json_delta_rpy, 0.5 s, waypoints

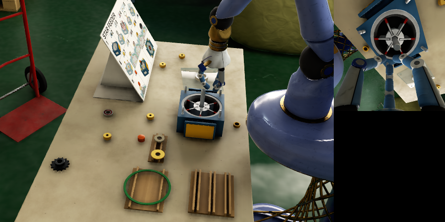R 367 -42 139, 0 1 -100, 67 -74 -1, 17, tips 0 -17 146, 15 8 147, -14 9 147. Base. Camera 167 1191 980, 22 -76 -61, -95 -31 4

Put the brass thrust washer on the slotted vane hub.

{"arm": {"position": {"x": 0.0, "y": -0.4, "z": 5.4}, "rotation": {"roll": -0.2, "pitch": 0.2, "yaw": 0.0}, "grip": 0.22, "thumb": {"thumb_x": 0.0, "thumb_y": -10.0, "thumb_z": 4.0}, "index": {"index_x": 8.0, "index_y": 5.0, "index_z": 3.0}, "middle": {"middle_x": -9.0, "middle_y": 5.0, "middle_z": 3.0}}, "base": {"forward": 0.1, "left": 0.0, "turn_left": 0.0}}
